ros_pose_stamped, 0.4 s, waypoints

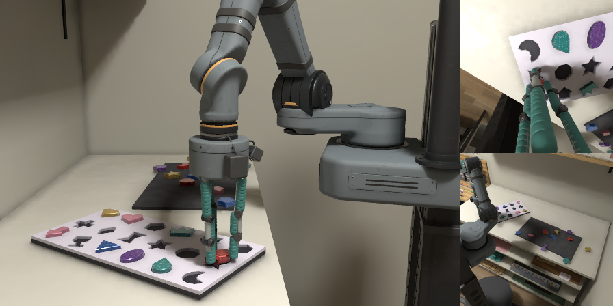R 307 335 861, 0 1 -100, 97 23 0, 35. Base. Camera 73 1086 1197, 27 -94 -20, -96 -28 0
pose: {position: {x: 0.3075, y: 0.3349, z: 0.8610}, orientation: {x: -0.619, y: -0.785, z: -0.002, w: 0.001}}
gripper: {position: 0.0346}
base: {forward: 0.0000, left: 0.0000, turn_left: 0.000}

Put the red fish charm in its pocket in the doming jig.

pose: {position: {x: 0.3080, y: 0.3353, z: 0.8526}, orientation: {x: -0.617, y: -0.787, z: 0.000, w: 0.001}}
gripper: {position: 0.0254}
base: {forward: 0.0000, left: -0.0001, turn_left: 0.000}
